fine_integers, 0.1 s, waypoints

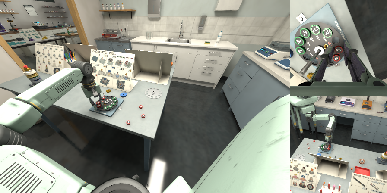R 769 -49 46, 0 0 -100, -10 100 0, 30. Base. Head -34 40. Camera 226 -48 492, 63 -43 -64, -56 -83 0
76946,-4895,4620,-1550,31370,15,2984,0,0,0,-6001,7004

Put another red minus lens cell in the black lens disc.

76601,-5046,6940,-1510,31336,21,3808,44,23,-1,-5911,6978
